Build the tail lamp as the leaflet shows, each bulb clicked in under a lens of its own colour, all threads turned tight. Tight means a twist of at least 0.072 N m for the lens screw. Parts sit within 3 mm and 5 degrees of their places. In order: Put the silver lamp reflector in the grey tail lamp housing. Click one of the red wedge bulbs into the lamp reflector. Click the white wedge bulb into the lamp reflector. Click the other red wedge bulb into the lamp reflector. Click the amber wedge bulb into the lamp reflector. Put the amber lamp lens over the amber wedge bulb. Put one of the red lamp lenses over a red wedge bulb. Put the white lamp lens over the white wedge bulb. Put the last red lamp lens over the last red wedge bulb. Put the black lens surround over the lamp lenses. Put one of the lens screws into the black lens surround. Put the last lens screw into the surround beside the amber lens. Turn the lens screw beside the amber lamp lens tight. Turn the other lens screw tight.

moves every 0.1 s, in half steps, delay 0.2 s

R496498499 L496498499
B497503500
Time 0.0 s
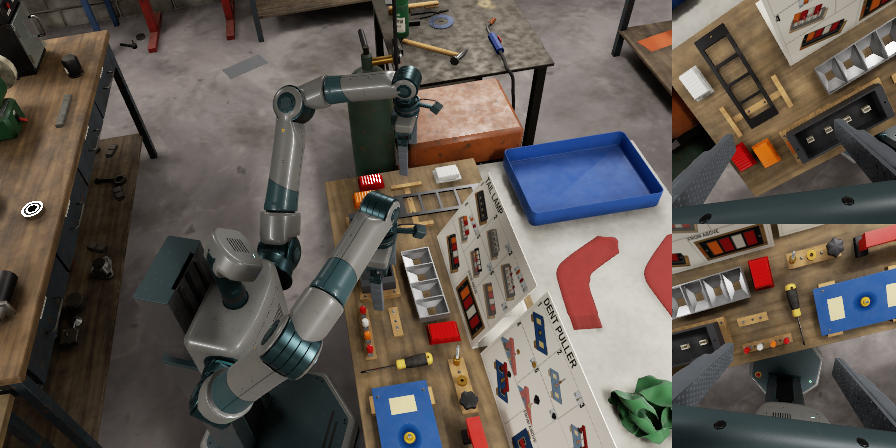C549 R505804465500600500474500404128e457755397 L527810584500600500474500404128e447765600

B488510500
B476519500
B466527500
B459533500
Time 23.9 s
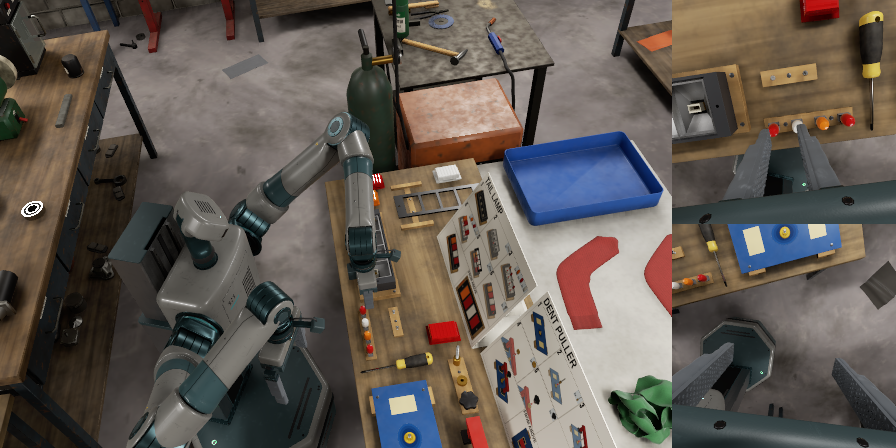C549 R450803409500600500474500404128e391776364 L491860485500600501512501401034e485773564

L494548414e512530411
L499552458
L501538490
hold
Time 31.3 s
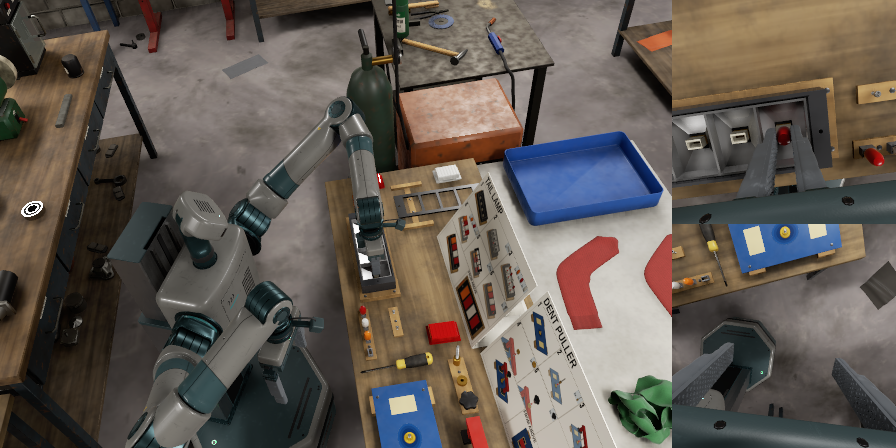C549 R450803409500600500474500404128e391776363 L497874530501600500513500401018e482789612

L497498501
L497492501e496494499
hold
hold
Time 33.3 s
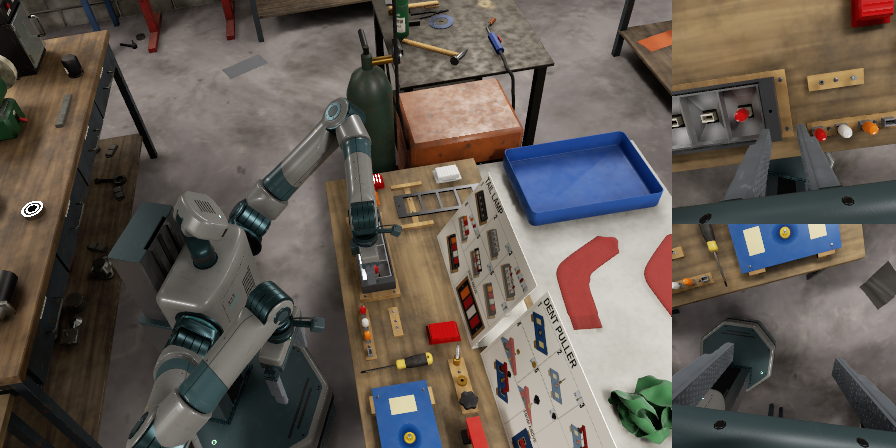C549 R450804409500600500474500404128e391776364 L492860507500600501513501401033e483776590

L474538393497502501503e522502387
L483550429e523516423
L492550468
L497536495
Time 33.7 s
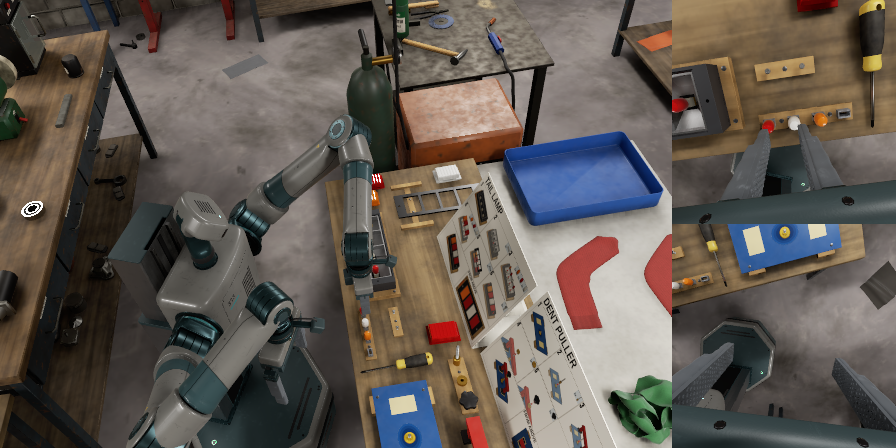C549 R450804409500600500474500404128e391776364 L488866487500600501512501401036e486775569

hold
hold
hold
hold
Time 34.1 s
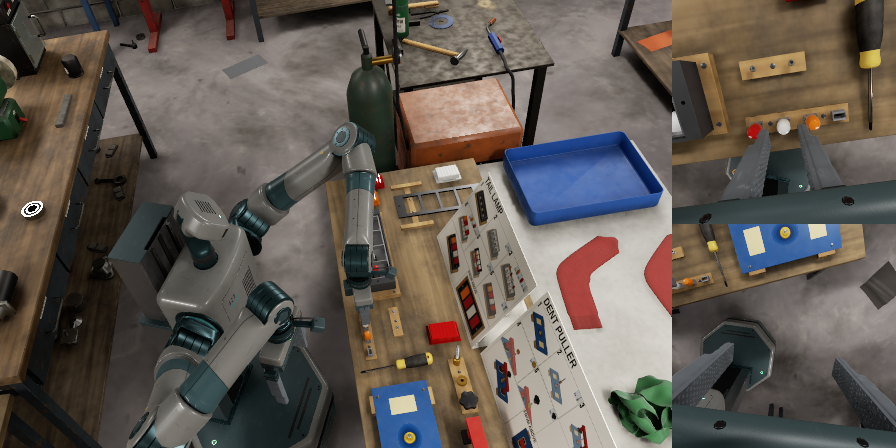C549 R450803409500600500474500404128e391776364 L488871486500600500512500401036e488777567

hold
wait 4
L499496504
hold
hold
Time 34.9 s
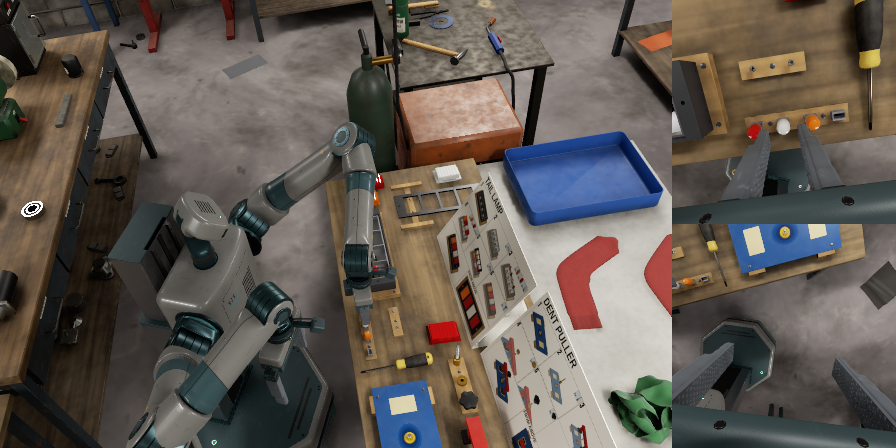C549 R450804409500600500474500404128e391777364 L488870486500600500512500401036e488777567

hold
L497512503
L497526503
L497538503
L497540501
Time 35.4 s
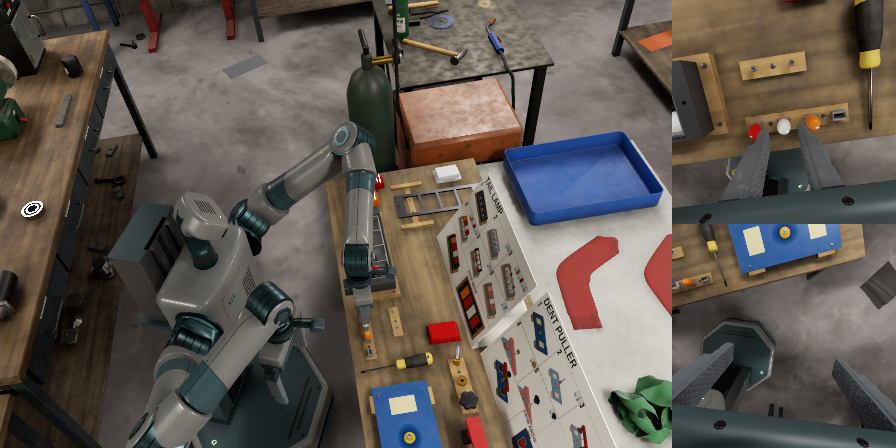C549 R450804409500600500474500404128e391777364 L487871487500600500512500401036e488778567

L499534502
L499524502
L499514502
hold
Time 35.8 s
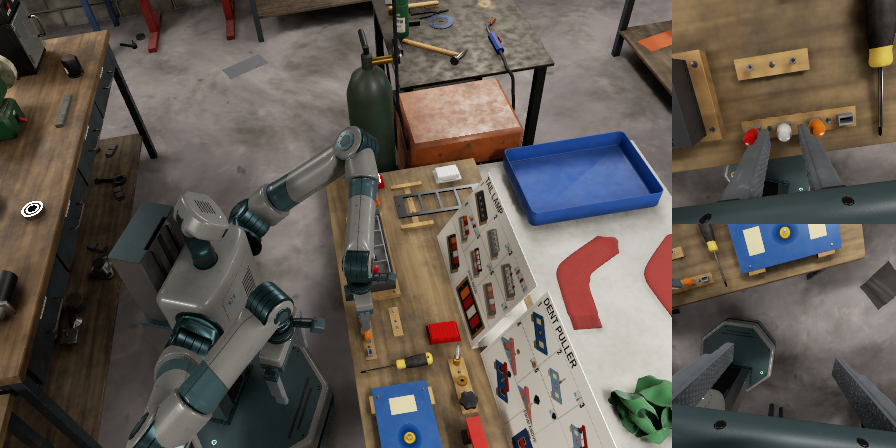C549 R450804409500600500474500404128e391777364 L487878487500600500512500401036e490781566

L497500503
L497498503501500498464
hold
hold
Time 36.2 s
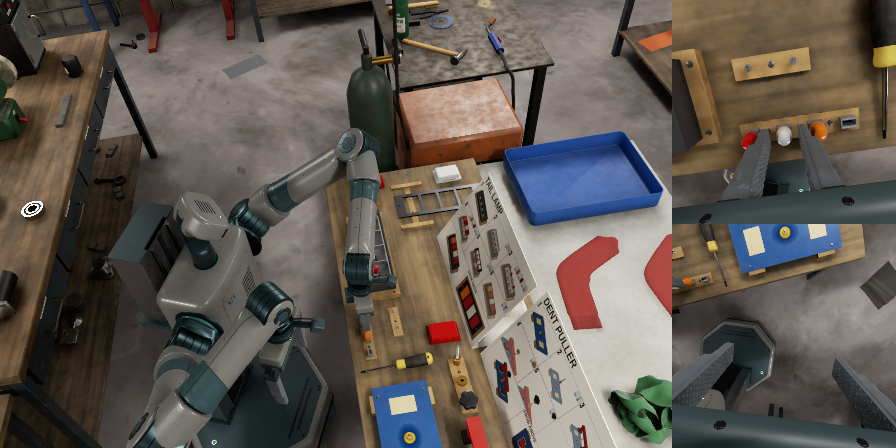C549 R450804409500600500474500404128e391777364 L487880487500600500512500401035e491781566

hold
hold
hold
L499468502
L500436506e481474519
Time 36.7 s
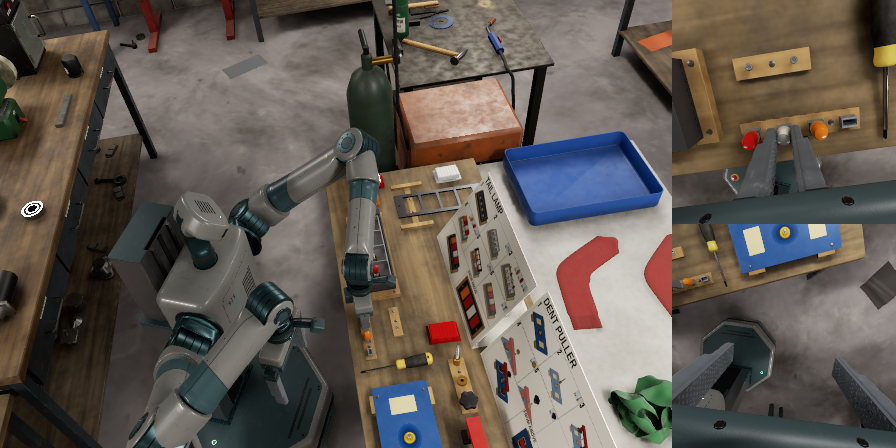C549 R450804409500600500474500404128e391777364 L487880487500600500512500401018e490781565

L501398523e469462543
L503382549e463460568
L509394587e463474601
L513422622e465492627
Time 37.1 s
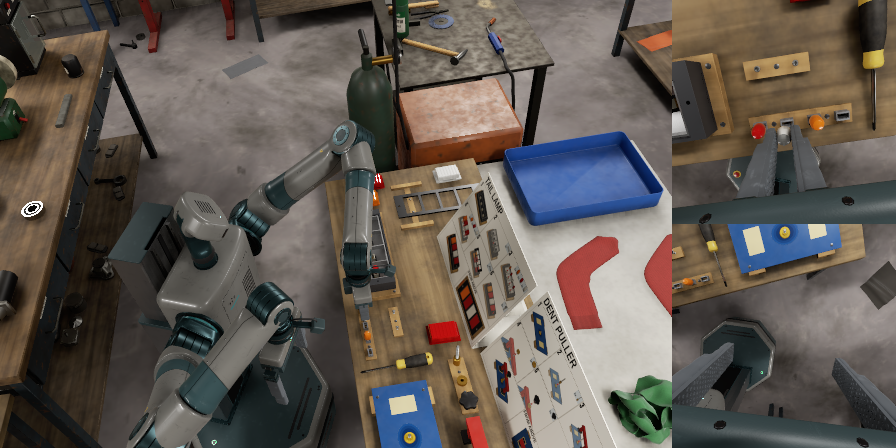C549 R450804409500600500474500404128e391776364 L488865490501600500512500401018e485775572

L516456644499498502500e468514643
L517478655e467530647
L518496657e465544646
L518508657e462556641
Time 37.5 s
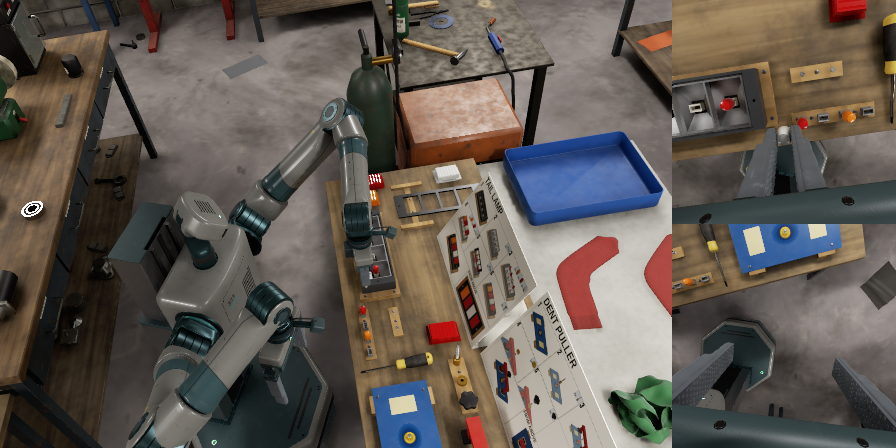C549 R450803409500600500474500404128e391776363 L491854513500600499513499401018e479775598

L516526650e462566631
L515544635e467572613
L509558594e482560574
L505560550
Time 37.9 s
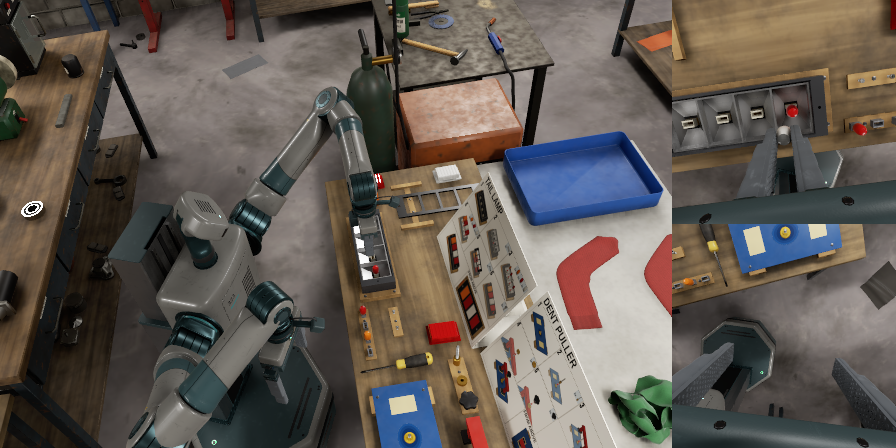C549 R450803409500600500474500404128e391777363 L494858540500600498513498401018e472787623

L501544515
L499522502503500499500
hold
hold
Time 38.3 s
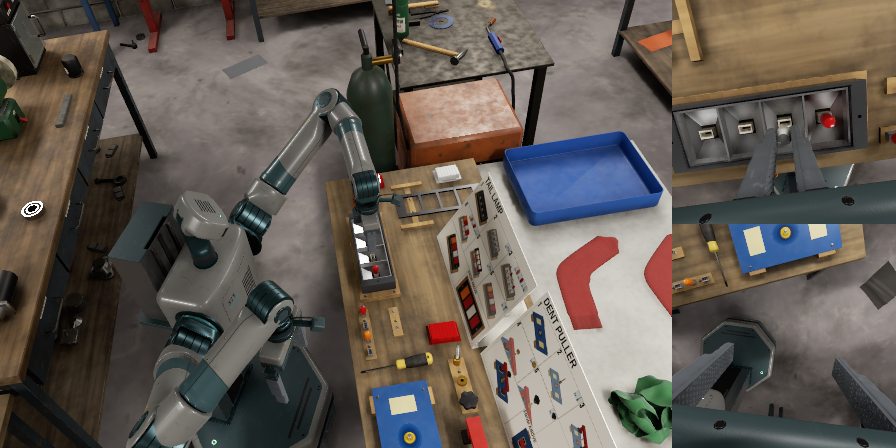C549 R450804409500600500474500404128e391776363 L495866546500600500513500401018e471792628

hold
hold
hold
L498498499
L499498497
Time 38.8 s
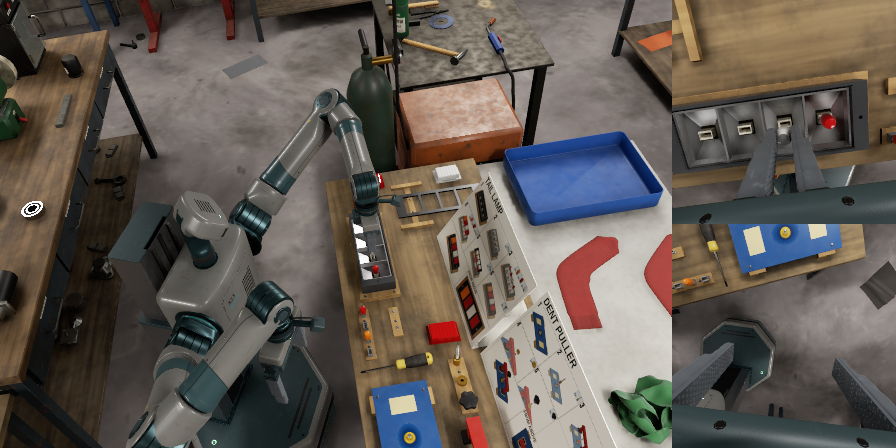C549 R450803409500600500474500404128e391776363 L495866546500600500513500401018e471792628

hold
hold
hold
L497506501
L497512501
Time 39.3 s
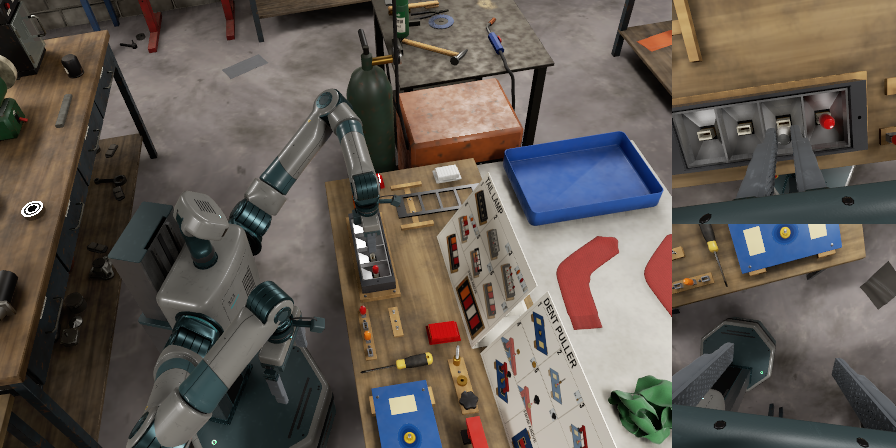C549 R450803409500600500474500404128e391776363 L495866546500600500513500401018e472792627

L497520501
L497524501
L497526501
L497524501
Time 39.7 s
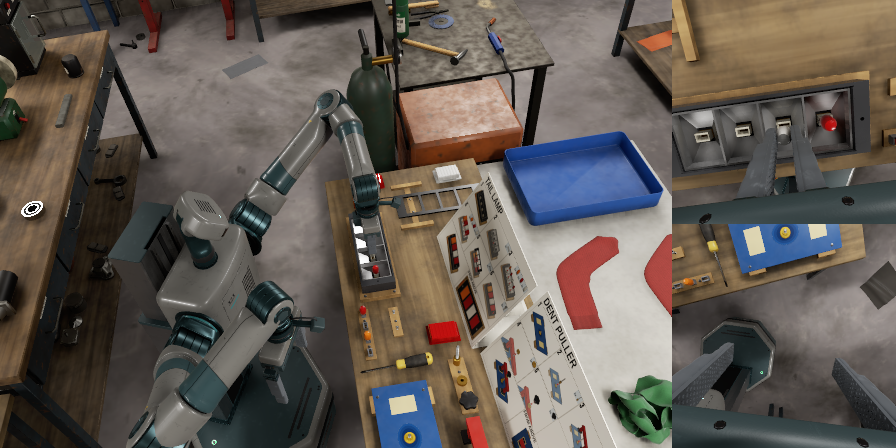C549 R450803409500600500474500404128e391776363 L495869546500600500513500401018e472793627

L497522501
L497522501
L498522499
L498520499
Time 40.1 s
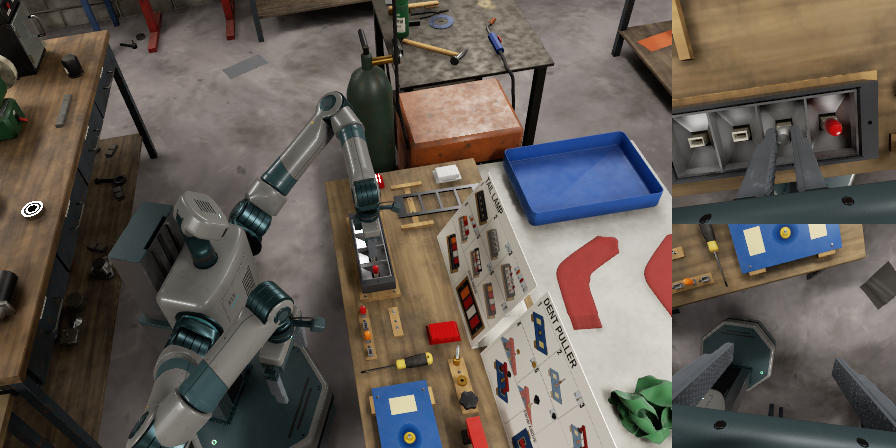C549 R450803409500600500474500404128e391776363 L495874546500600500513500401018e474796628

hold
hold
L497510501
L497502501
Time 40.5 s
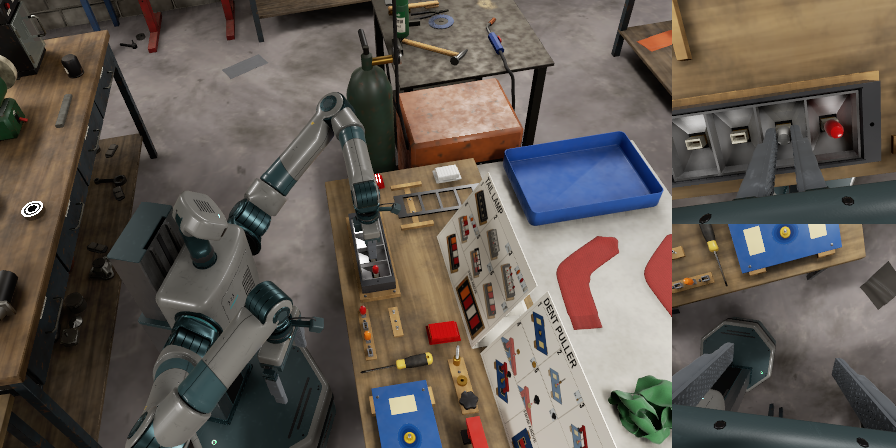C549 R450803409500600500474500404128e391776363 L495874546501600500513500401018e474796627

L497496501
L497492501
L497490501
hold
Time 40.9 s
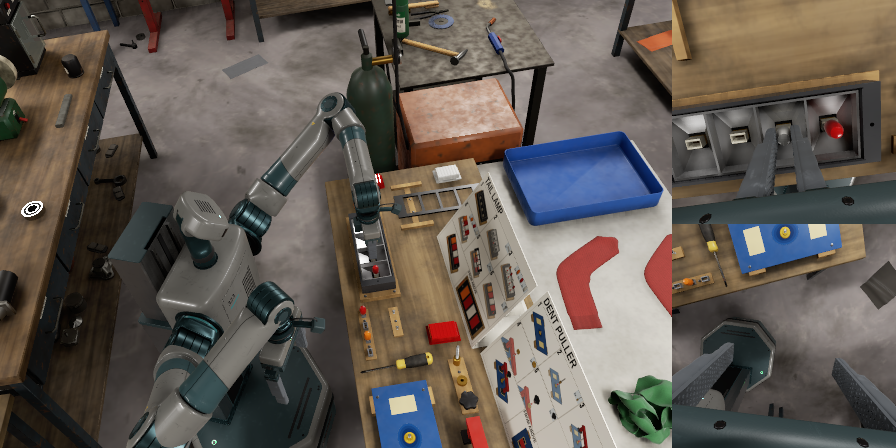C549 R450804409500600500474500404128e391777363 L495874546500600500513500401018e474796627

hold
L497490501500500500512
hold
hold
hold
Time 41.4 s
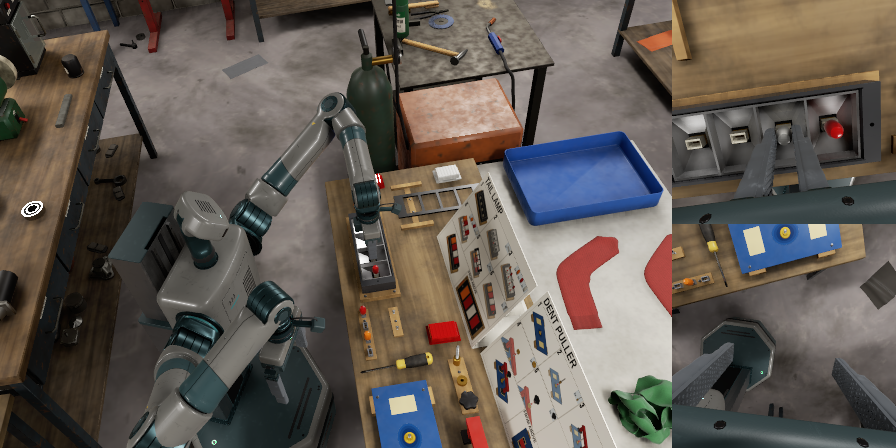C549 R450803409500600500474500404128e391776363 L495873546500600500513500401030e474795627

L499486497
L497460497e490480497
L494440475e495460475
L486432434e511442440
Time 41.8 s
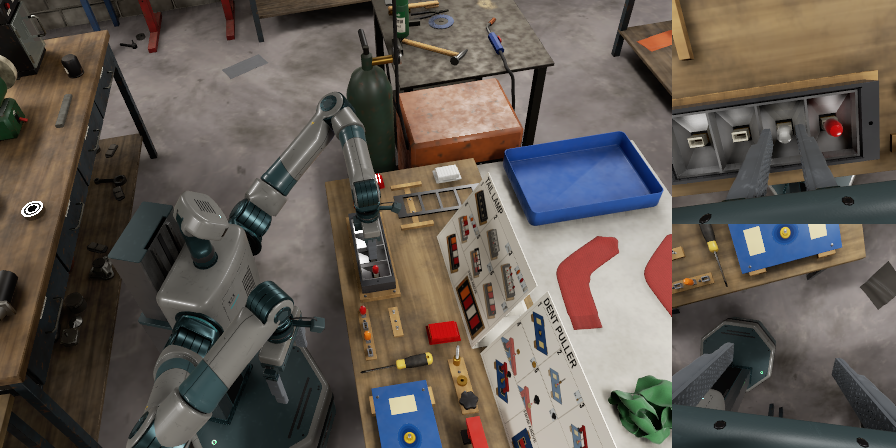C549 R450804409500600500474500404128e391776363 L495872546500600500513500401030e473794627

L480444394500500500503e527432404
L475464370e538434378
L474484359e542444366
L473496358e542456360
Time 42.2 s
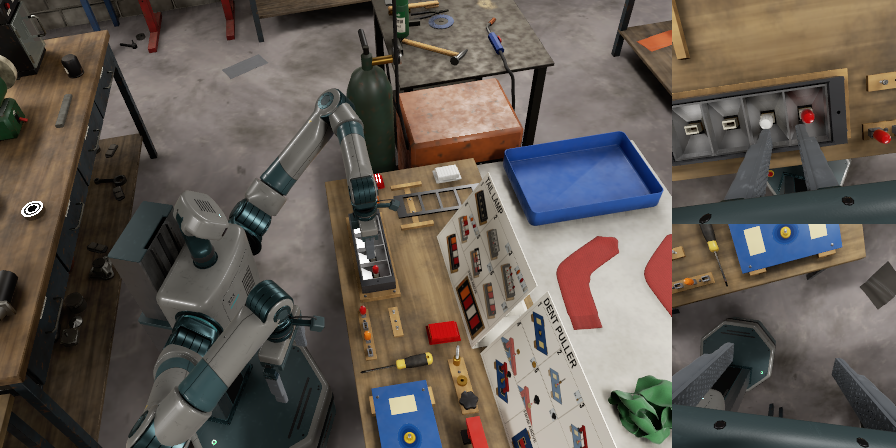C549 R450803410500600500474500404128e391777364 L493861533500600500513500401033e476783613

L472512360e539468361
L473528369e536482364
L479544398498502499503e533500391
L488554441e528514433
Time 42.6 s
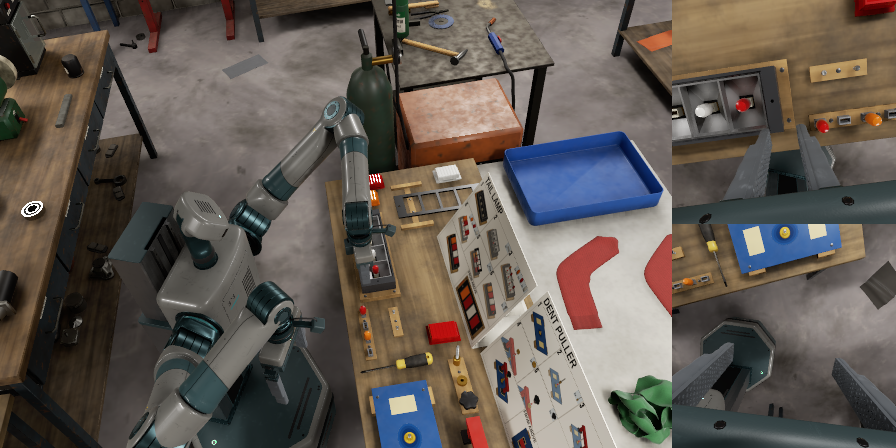C549 R450804409500600500474500404128e391776364 L488861508500600501513501401033e483775587

L495546477e520518471
L499528497e513514494
Le506508502
hold
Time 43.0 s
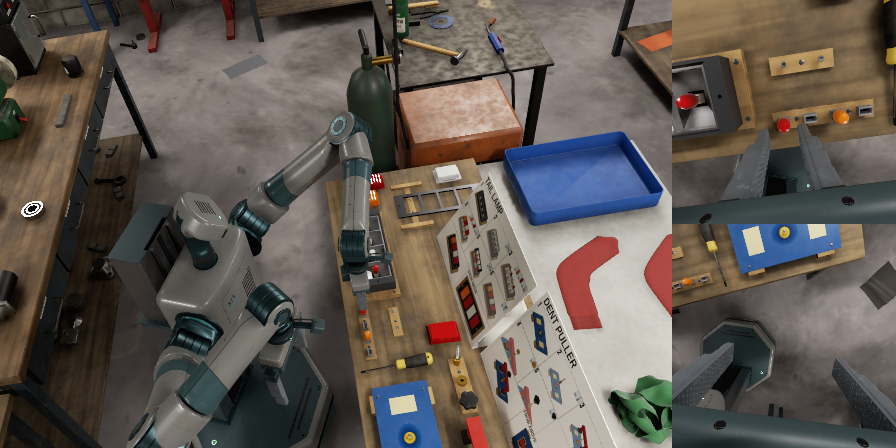C549 R450804409500600500474500404128e391777364 L486870497500600501512501401036e486777578

hold
hold
hold
hold
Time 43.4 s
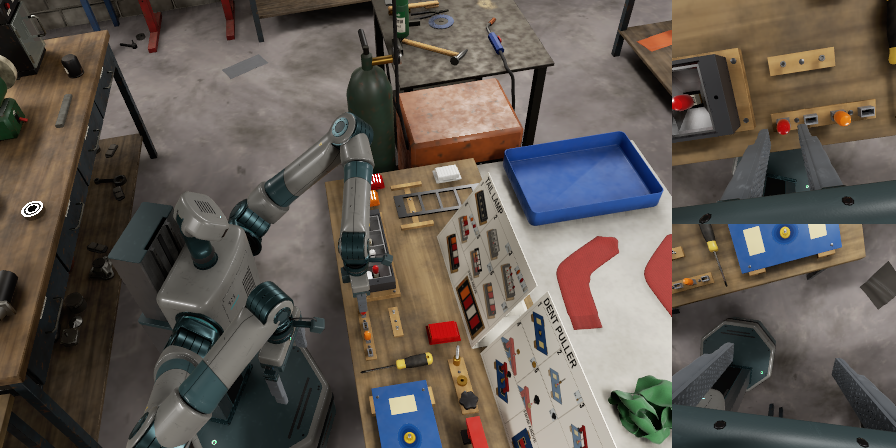C549 R450804409500600500474500404128e391777364 L486871497500600500512500401036e486777578

hold
hold
L499498504
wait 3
L497512503
L497526503
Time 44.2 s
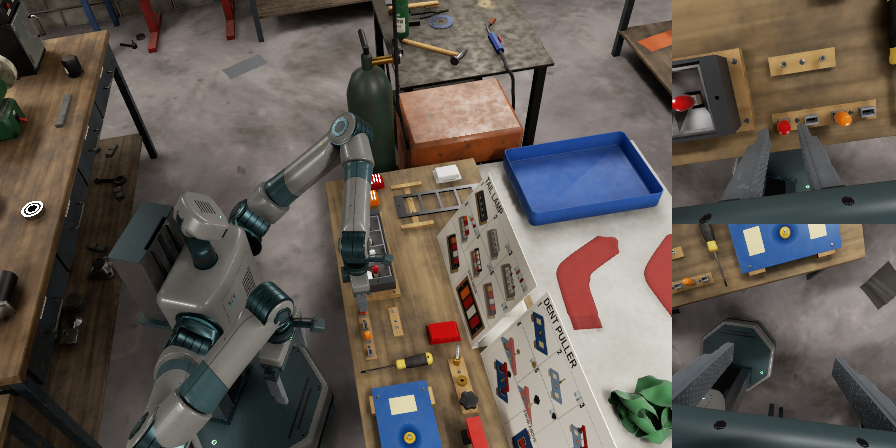C549 R450804409500600500474500404128e391777364 L486871497500600500512500401036e486777578

L497536503499500502500
L499538502
L499532502
L497524501
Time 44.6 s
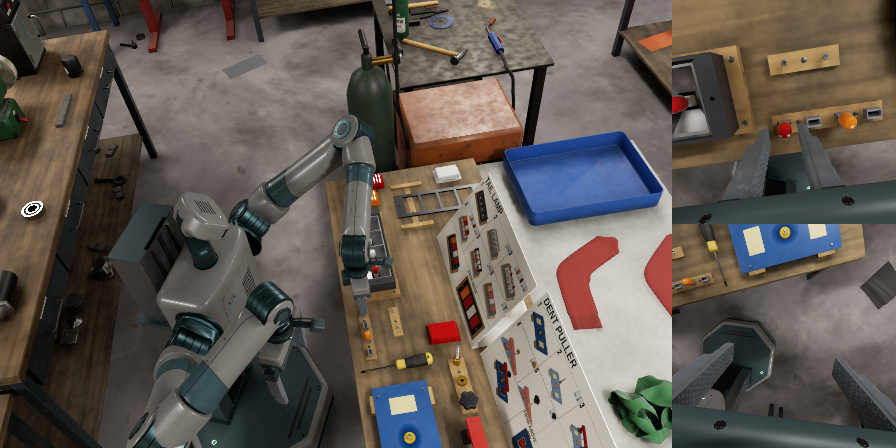C549 R450804409500600500474500404128e391777364 L486876497500600500512500401036e489780578

L497512501
hold
hold
L499500502498500499464
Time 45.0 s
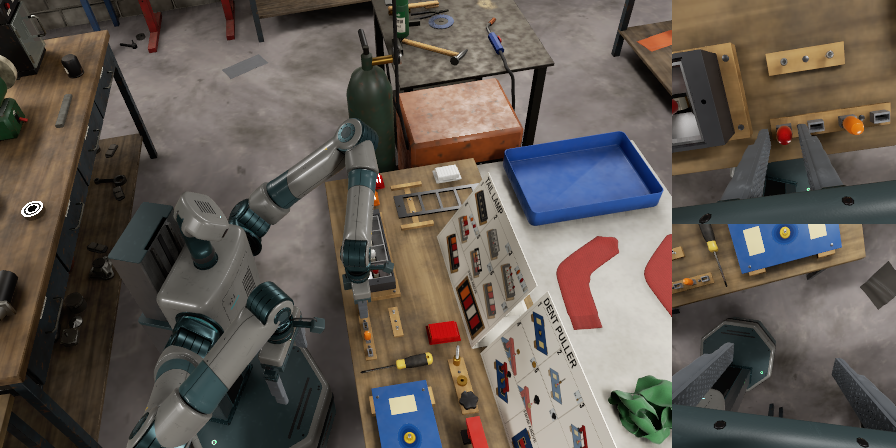C549 R450804409500600500474500404128e391777364 L486879497500600500512500401036e490782577

hold
hold
hold
hold
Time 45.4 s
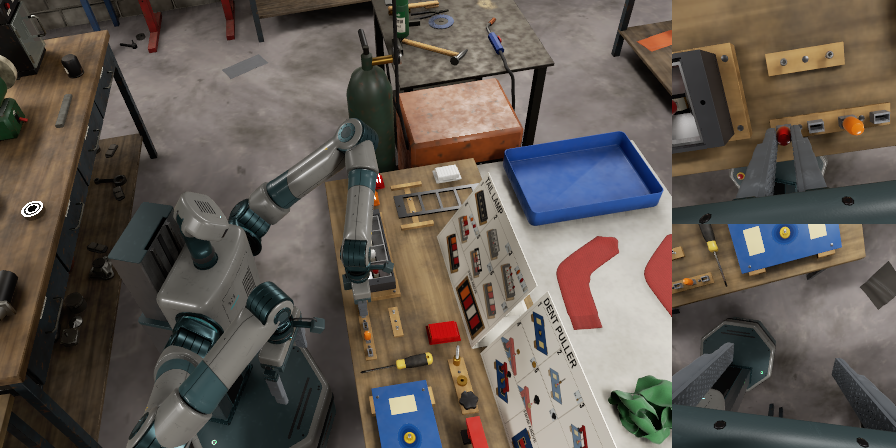C549 R450804409500600500474500404128e391777364 L486880497500600499512499401018e490782577

hold
L497472501
L498442506e482476511
L500408519e467462531
L500390538
L505396569
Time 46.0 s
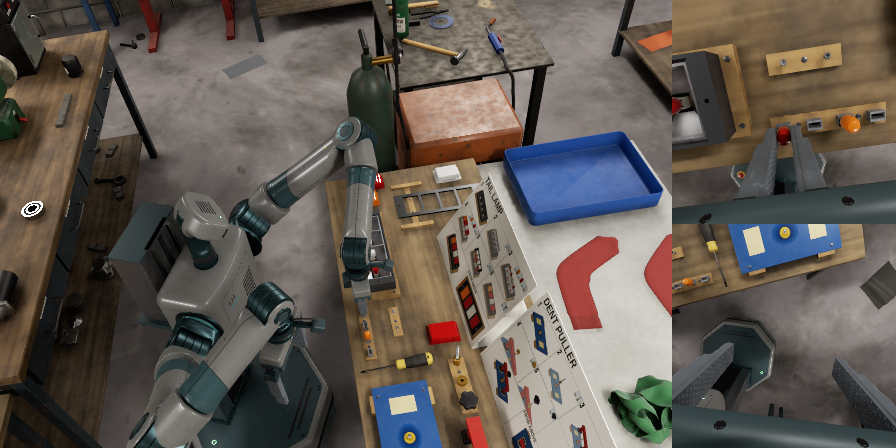C549 R450804409500600500474500404128e391776364 L486874498500600499512499401018e487778580

L509416600
L513448628
L513472639e458528629
L514488645
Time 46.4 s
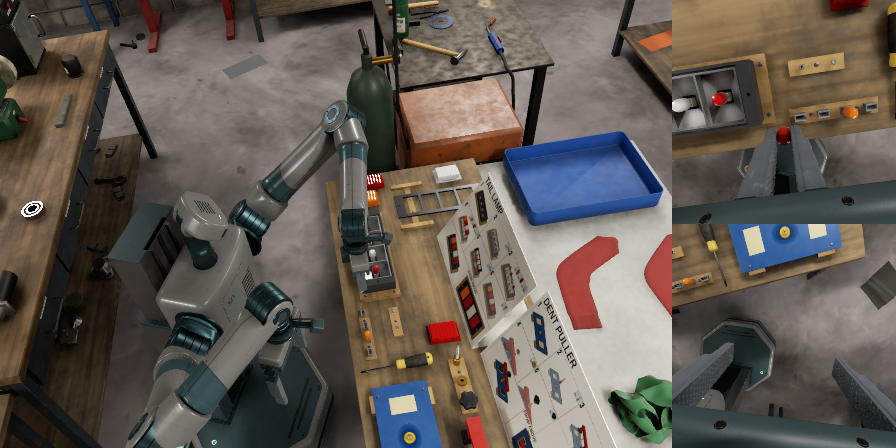C549 R450804409500600500474500404128e391777363 L488856511500600499512499401018e479776599

L514496645
L514504645
L514512643e450570614
L513530635e452576602
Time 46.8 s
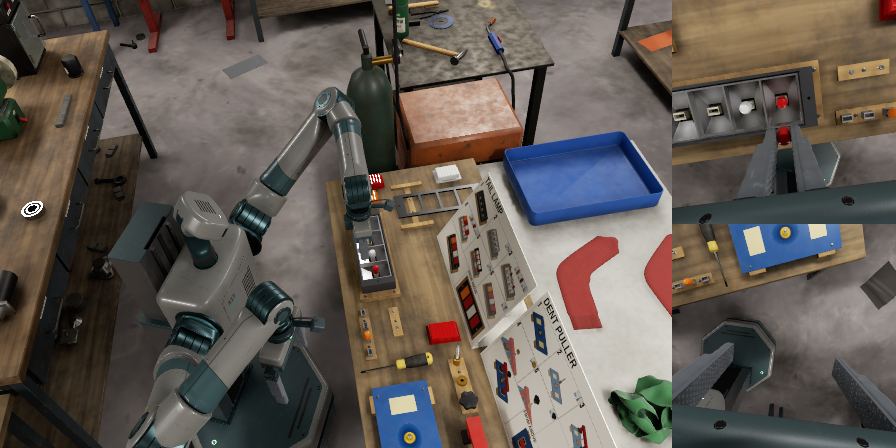C549 R450803409500600500474500404128e391777363 L490854536500600498512498401018e471786623

L510548617504498499500e459576586
L504558577e478562556
L503558537e493538527
L499540510
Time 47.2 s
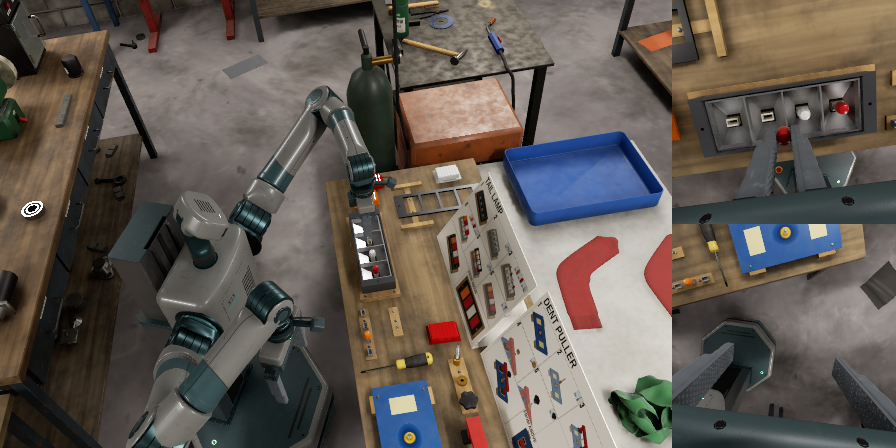C549 R450803410500600500474500404128e391777363 L493860559500600499512499401018e463799640

hold
hold
hold
hold
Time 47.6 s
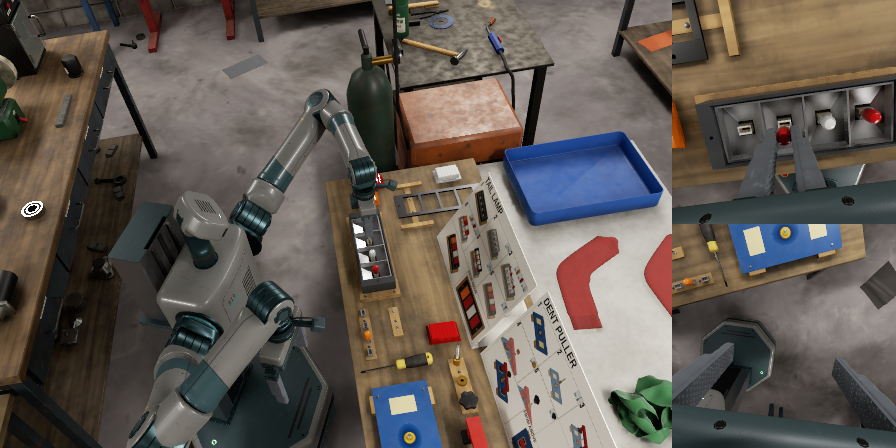C549 R450804409500600500474500404128e391777364 L493866562500600500513500401018e463801641

hold
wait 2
L499498497
hold
hold
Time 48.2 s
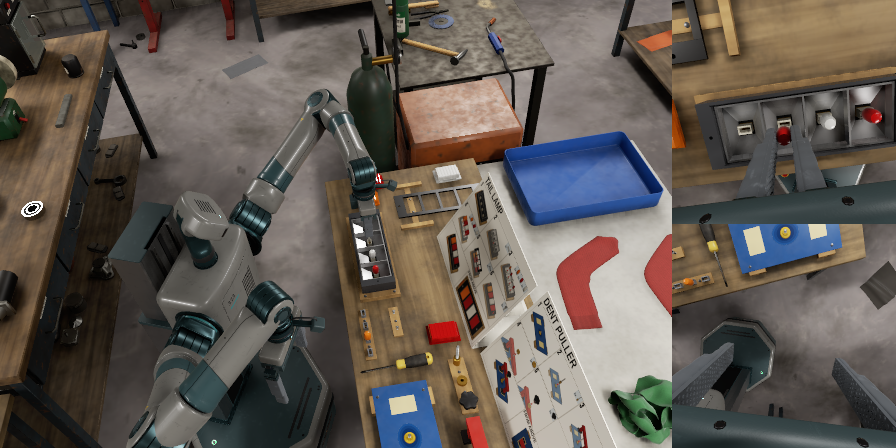C549 R450803409500600500474500404128e391777364 L493866562500600500513500401018e463801641

hold
hold
L497506501
L497512501
L497520501
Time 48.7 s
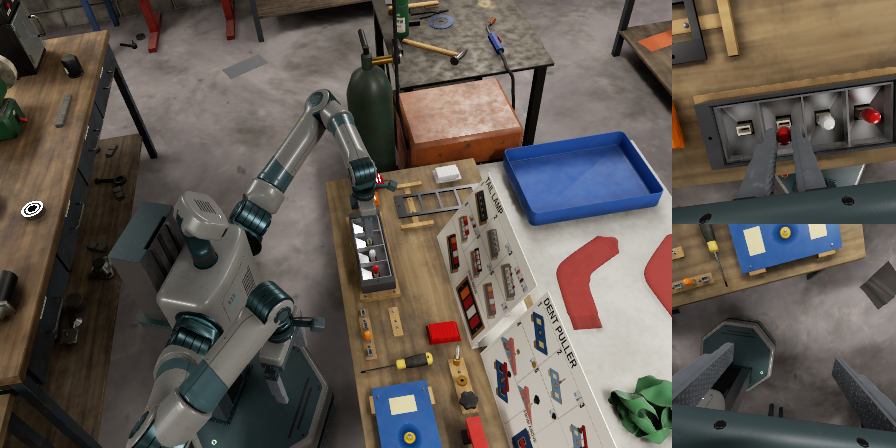C549 R450803409500600500474500404128e391777364 L493866561500600500513500401018e463801641

L498522499
L498522499
L498520499
L498522499
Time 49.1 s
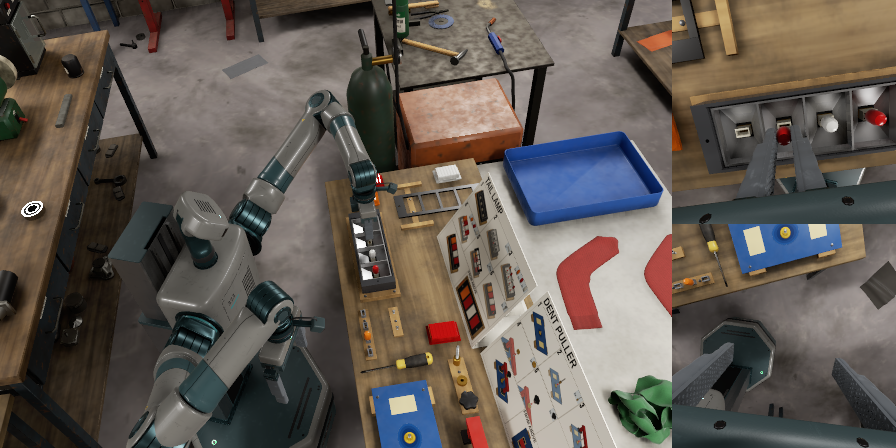C549 R450803409500600500474500404128e391777364 L493870561500600500513500401018e464803641

L498522499
L498522499
L497518501
L497520501
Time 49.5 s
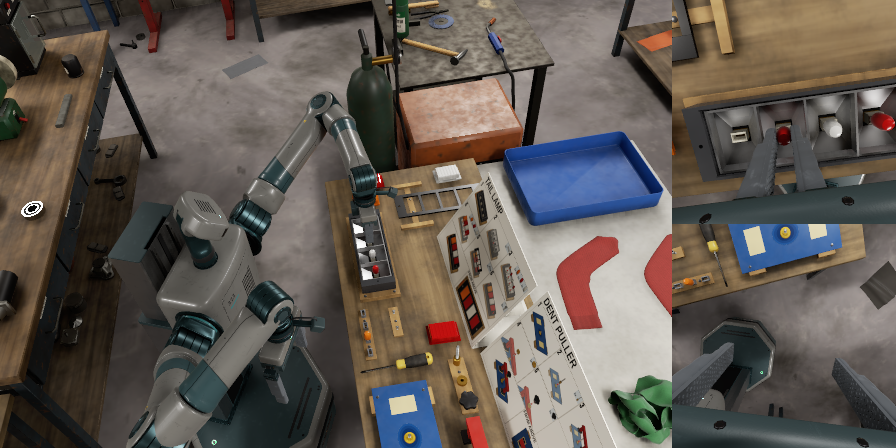C549 R450803409500600500474500404128e391776364 L493874561500600500513500401018e464805641

L497516501
L497510501
L497502501
L497496501
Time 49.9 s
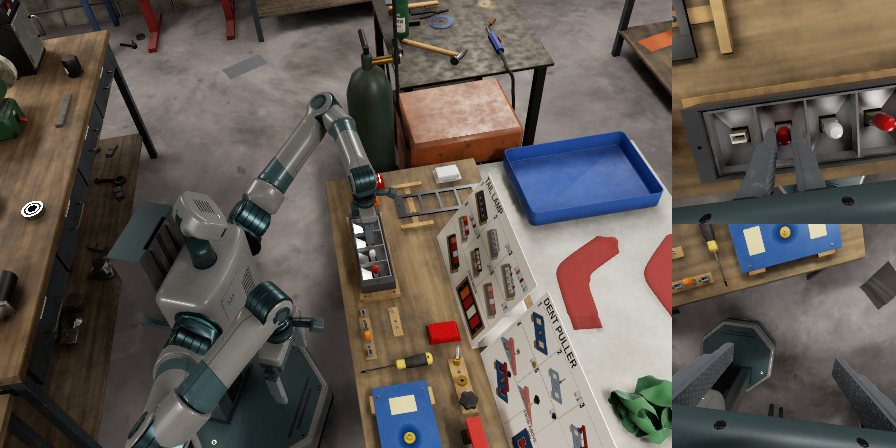C549 R450804409500600500474500404128e392777363 L493874561500600500513500401018e464805641

L497492501
hold
hold
L498492499500500500512
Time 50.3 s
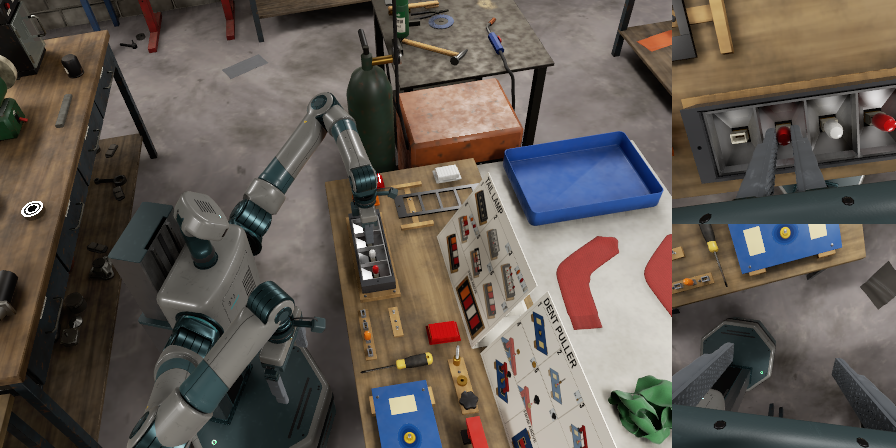C549 R450804409500600500474500404128e391777364 L493874561500600500513500401018e464805641

hold
hold
L497498501
L497496501
L498474499
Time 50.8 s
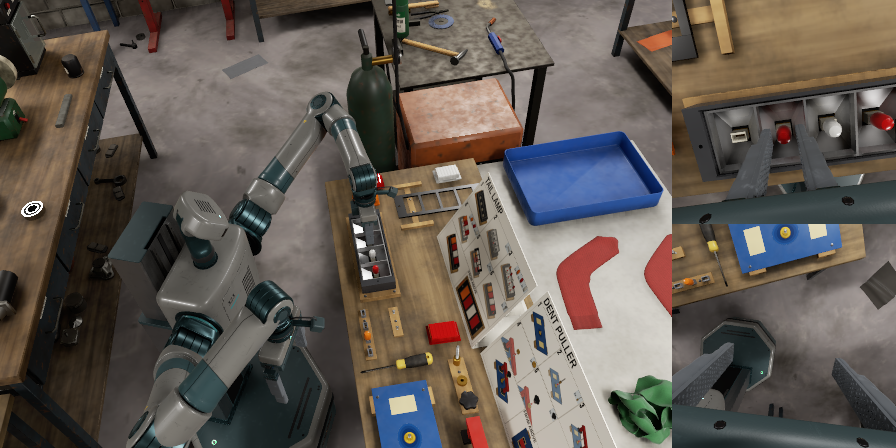C549 R450803409500600500474500404128e391776364 L493873561500600500513500401030e464805641

L497450491e497470489
L495434456e513444460
L494436416e534424427
L492452382e552418399
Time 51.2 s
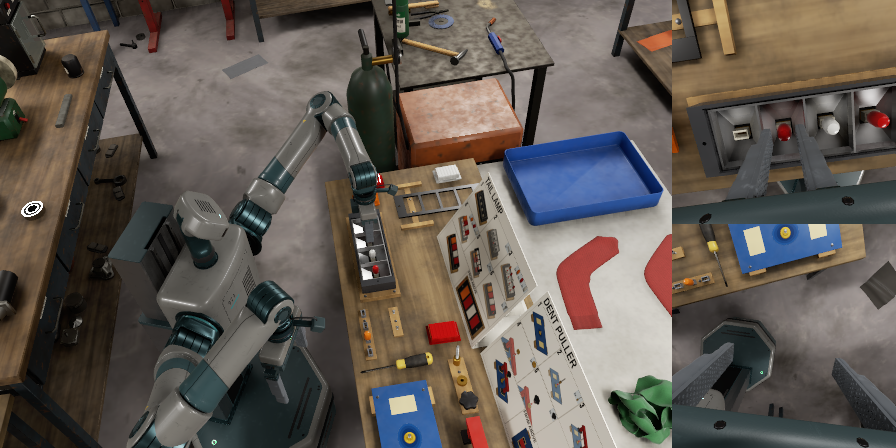C549 R450803410500600500474500404128e391776364 L493868561500600500513500401030e464800639

L492472365500502500503e557422382
L492488358e559432372
L492494358e556442367
L492498358e553452364
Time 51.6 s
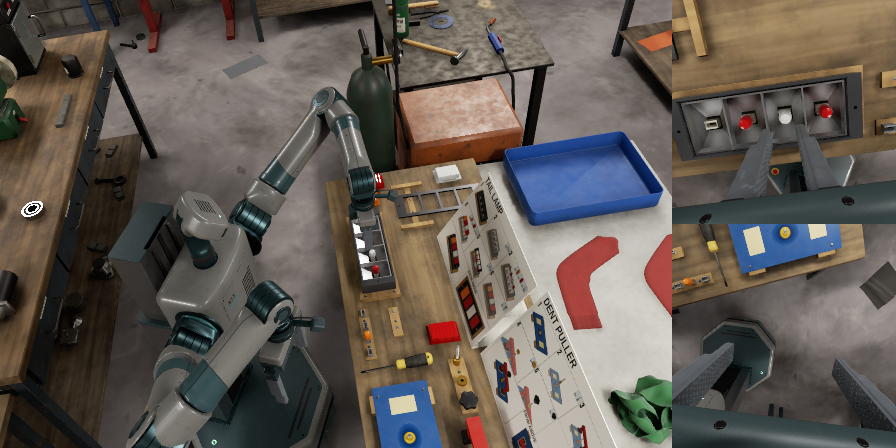C549 R450804409500600500474500404128e391777364 L492860540500600500512500401033e474786619

L490498358e545462361
L490500358e539470361
L490500358498500499503e533478359
L492502356e529484360
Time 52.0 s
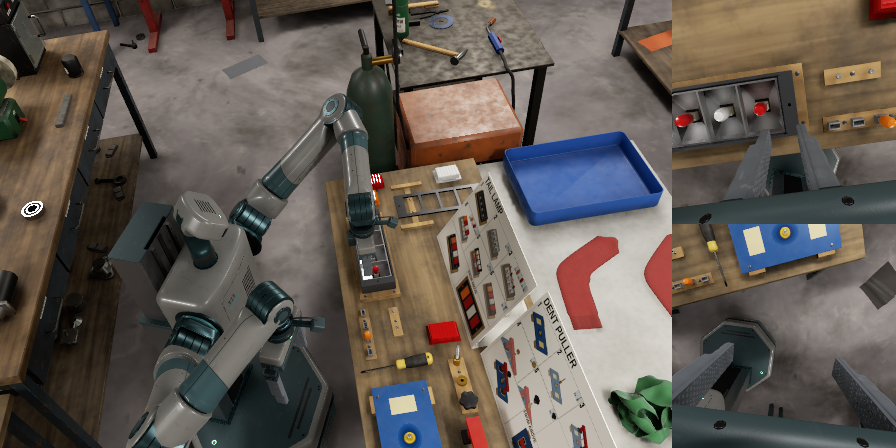C549 R450804409500600500474500404128e391777364 L491860514500600501512501401033e482777594

L493508359e523492360
L493522367e520504368
L492536384e520516382
L494548422e518524418
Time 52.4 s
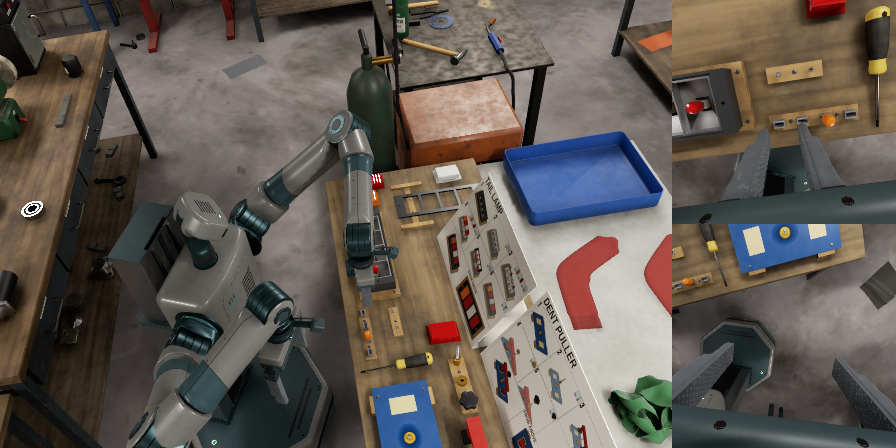C549 R450804409500600500474500404128e391776364 L490861488500600501512501401036e486775568

L498550461e518524458
L501536492e513518487
hold
L499504504
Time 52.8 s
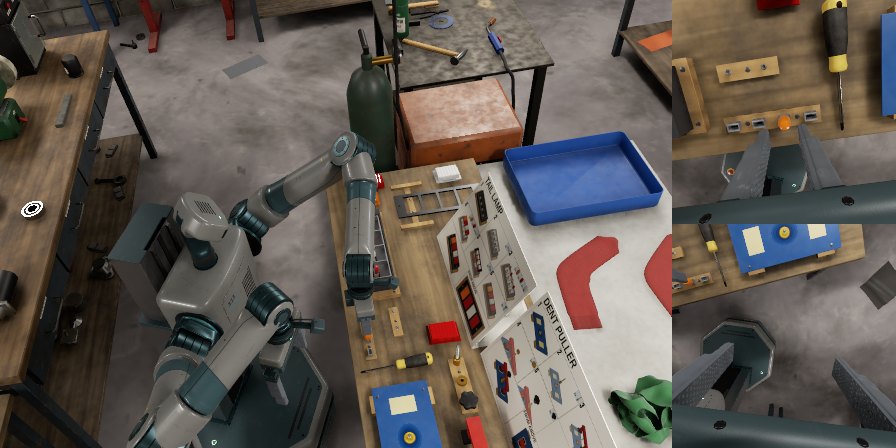C549 R450804409500600500474500404128e391776364 L489869475500600501512501401036e488778557

hold
hold
hold
hold
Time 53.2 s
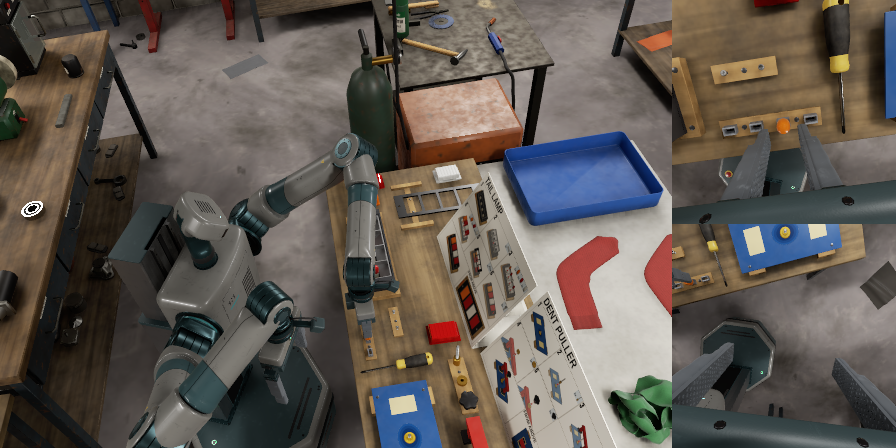C549 R450804409500600500474500404128e391777364 L489870475500600500512500401036e489778557

L499498504
L498498506
hold
hold
L499498502
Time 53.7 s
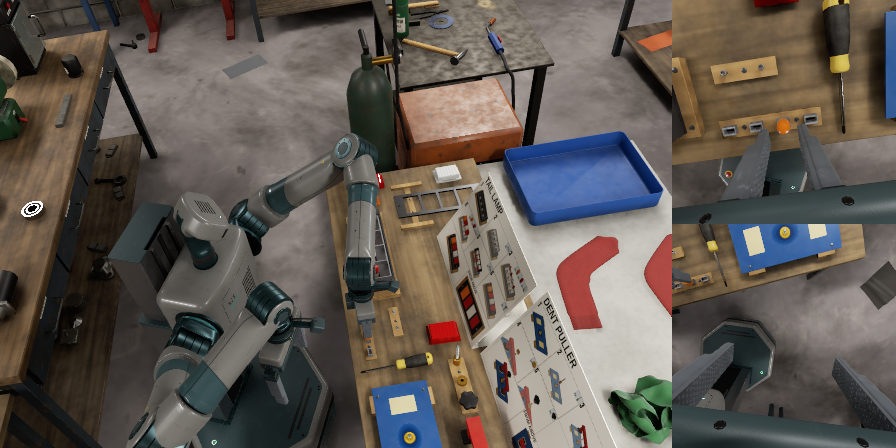C549 R450804409500600500474500404128e391777364 L489870476500600500512500401036e489778557

hold
L499498502
L499506502
L499518502
L499532502
L499538502
